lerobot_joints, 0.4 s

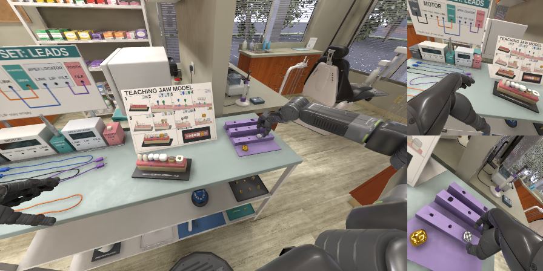R joints 107 82 -113 93 76 -47 27, 489 -508 67, 0 0 -100, 99 -15 0, 23, tips 15 20 124, 15 73 126, 6 44 74, -10 40 66, -21 39 60. L joints 87 104 -85 140 79 -34 74, 355 265 173, 18 -68 -71, -97 -26 0, 96, tips 15 12 123, 21 -106 124, 4 -106 125, -13 -107 122, -28 -104 102. Torso joints 297. Base. Head -21 39. Camera 88 -31 516, 70 -27 -66, -35 -94 1
{"right_j1.pos": 106.6, "right_j2.pos": 81.6, "right_j3.pos": -112.7, "right_j4.pos": 93.2, "right_j5.pos": 75.7, "right_j6.pos": -47.4, "right_j7.pos": 26.7, "right_grip.pos": 24, "right_thumb_x.pos": 15.0, "right_thumb_y.pos": 20.1, "right_thumb_z.pos": 124.3, "right_index_x.pos": 15.4, "right_index_y.pos": 73.1, "right_index_z.pos": 125.5, "right_middle_x.pos": 6.4, "right_middle_y.pos": 43.7, "right_middle_z.pos": 74.3, "right_ring_x.pos": -10.0, "right_ring_y.pos": 40.3, "right_ring_z.pos": 66.1, "right_little_x.pos": -21.4, "right_little_y.pos": 38.8, "right_little_z.pos": 59.7, "left_j1.pos": 86.9, "left_j2.pos": 104.0, "left_j3.pos": -84.7, "left_j4.pos": 140.4, "left_j5.pos": 78.8, "left_j6.pos": -34.4, "left_j7.pos": 73.8, "left_grip.pos": 100, "left_thumb_x.pos": 15.0, "left_thumb_y.pos": 12.0, "left_thumb_z.pos": 123.1, "left_index_x.pos": 21.1, "left_index_y.pos": -105.7, "left_index_z.pos": 124.2, "left_middle_x.pos": 4.0, "left_middle_y.pos": -106.2, "left_middle_z.pos": 125.3, "left_ring_x.pos": -12.6, "left_ring_y.pos": -106.9, "left_ring_z.pos": 121.6, "left_little_x.pos": -28.2, "left_little_y.pos": -104.4, "left_little_z.pos": 102.2, "t1.pos": 297.1, "forward.pos": 0.0, "left.pos": 0.0, "turn_left.pos": 0.0, "pan.pos": -20.6, "tilt.pos": 39.4}

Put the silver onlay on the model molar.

{"right_j1.pos": 105.9, "right_j2.pos": 81.7, "right_j3.pos": -112.8, "right_j4.pos": 93.2, "right_j5.pos": 75.2, "right_j6.pos": -46.4, "right_j7.pos": 27.3, "right_grip.pos": 24, "right_thumb_x.pos": 15.1, "right_thumb_y.pos": 20.0, "right_thumb_z.pos": 124.8, "right_index_x.pos": 15.3, "right_index_y.pos": 72.8, "right_index_z.pos": 125.6, "right_middle_x.pos": 6.4, "right_middle_y.pos": 43.9, "right_middle_z.pos": 74.3, "right_ring_x.pos": -10.1, "right_ring_y.pos": 40.3, "right_ring_z.pos": 65.2, "right_little_x.pos": -21.1, "right_little_y.pos": 38.8, "right_little_z.pos": 59.8, "left_j1.pos": 86.9, "left_j2.pos": 104.0, "left_j3.pos": -84.7, "left_j4.pos": 140.4, "left_j5.pos": 78.8, "left_j6.pos": -34.4, "left_j7.pos": 73.8, "left_grip.pos": 100, "left_thumb_x.pos": 15.0, "left_thumb_y.pos": 12.0, "left_thumb_z.pos": 123.1, "left_index_x.pos": 21.1, "left_index_y.pos": -105.7, "left_index_z.pos": 124.2, "left_middle_x.pos": 4.0, "left_middle_y.pos": -106.2, "left_middle_z.pos": 125.3, "left_ring_x.pos": -12.6, "left_ring_y.pos": -106.9, "left_ring_z.pos": 121.6, "left_little_x.pos": -28.2, "left_little_y.pos": -104.4, "left_little_z.pos": 102.2, "t1.pos": 297.0, "forward.pos": -0.1, "left.pos": 0.0, "turn_left.pos": 0.0, "pan.pos": -20.6, "tilt.pos": 39.4}
